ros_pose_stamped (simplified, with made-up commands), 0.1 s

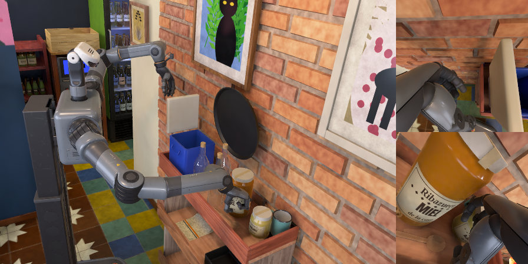R 670 -383 83, 6 -15 -99, 100 4 6, 28, tips 17 16 108, 27 76 109, 6 44 75, -13 41 66. L 469 255 382, -14 -56 -82, -61 -60 52, 45, tips 17 -16 123, 26 -77 124, 6 -78 124, -15 -78 121. Camera 188 -1409 990, 24 86 -44, 97 -24 6
right_pose: {position: {x: 0.6703, y: -0.3829, z: 0.0835}, orientation: {x: 0.694, y: 0.716, z: -0.033, w: 0.076}}
right_gripper: {position: 0.0277}
right_thumb: {thumb_x: 0.0171, thumb_y: 0.0160, thumb_z: 0.1078}
right_index: {index_x: 0.0267, index_y: 0.0763, index_z: 0.1090}
right_middle: {middle_x: 0.0056, middle_y: 0.0440, middle_z: 0.0745}
right_ring: {ring_x: -0.0131, ring_y: 0.0405, ring_z: 0.0664}
left_pose: {position: {x: 0.4685, y: 0.2546, z: 0.3823}, orientation: {x: 0.894, y: -0.331, z: 0.032, w: 0.302}}
left_gripper: {position: 0.0450}
left_thumb: {thumb_x: 0.0170, thumb_y: -0.0160, thumb_z: 0.1235}
left_index: {index_x: 0.0263, index_y: -0.0773, index_z: 0.1244}
left_middle: {middle_x: 0.0056, middle_y: -0.0778, middle_z: 0.1241}
left_ring: {ring_x: -0.0154, ring_y: -0.0779, ring_z: 0.1211}

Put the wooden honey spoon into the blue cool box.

right_pose: {position: {x: 0.6736, y: -0.3829, z: 0.0813}, orientation: {x: 0.693, y: 0.716, z: -0.033, w: 0.077}}
right_gripper: {position: 0.0281}
right_thumb: {thumb_x: 0.0177, thumb_y: 0.0158, thumb_z: 0.1083}
right_index: {index_x: 0.0270, index_y: 0.0765, index_z: 0.1091}
right_middle: {middle_x: 0.0056, middle_y: 0.0441, middle_z: 0.0747}
right_ring: {ring_x: -0.0132, ring_y: 0.0406, ring_z: 0.0663}
left_pose: {position: {x: 0.4684, y: 0.2553, z: 0.3820}, orientation: {x: 0.894, y: -0.330, z: 0.032, w: 0.302}}
left_gripper: {position: 0.0451}
left_thumb: {thumb_x: 0.0171, thumb_y: -0.0157, thumb_z: 0.1235}
left_index: {index_x: 0.0260, index_y: -0.0775, index_z: 0.1244}
left_middle: {middle_x: 0.0056, middle_y: -0.0780, middle_z: 0.1242}
left_ring: {ring_x: -0.0157, ring_y: -0.0781, ring_z: 0.1211}
